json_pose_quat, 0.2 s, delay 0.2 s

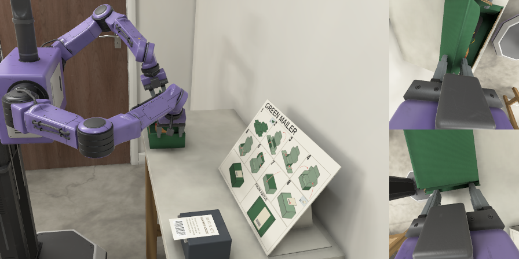R 531 -93 954, 0 48 -88, 100 0 0, 70. L 511 38 1028, 31 2 -95, -95 -4 -31, 33. Base. Camera 383 -1321 1606, 17 87 -46, 98 -17 6
{"right": {"position": [0.531, -0.093, 0.954], "rotation": [0.174, -0.684, -0.687, -0.173], "gripper": 0.070}, "left": {"position": [0.511, 0.038, 1.028], "rotation": [0.115, -0.714, 0.682, -0.108], "gripper": 0.033}, "base": [0.000, 0.000, 0.000]}

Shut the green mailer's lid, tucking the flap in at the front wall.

{"right": {"position": [0.531, -0.093, 0.948], "rotation": [0.171, -0.685, -0.687, -0.171]}, "left": {"position": [0.501, 0.039, 1.013], "rotation": [0.134, -0.700, 0.688, -0.135], "gripper": 0.032}, "base": [0.000, 0.000, 0.001]}
